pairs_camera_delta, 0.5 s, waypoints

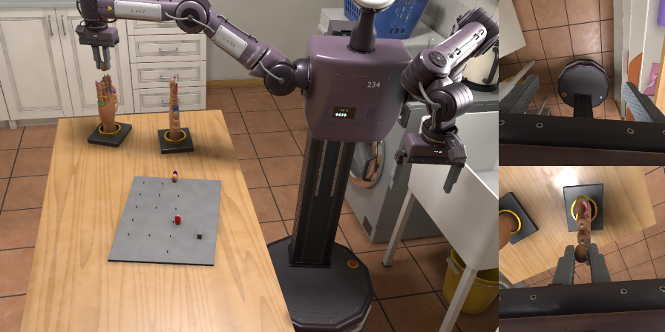R -465 -322 1556, -3 81 58, -99 -12 12, 18. L 377 42 1072, -6 80 59, -100 -5 -3, 110. Base. Camera 1829, 6 -81 -59

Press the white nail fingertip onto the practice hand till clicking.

R: position x=-1 y=+14 z=+11 rotation rx=+0.0 ry=+0.0 rz=+0.0 grip=-18 | L: position x=+0 y=+0 z=+0 | base forward=+0 left=+0 turn_left=+0.0
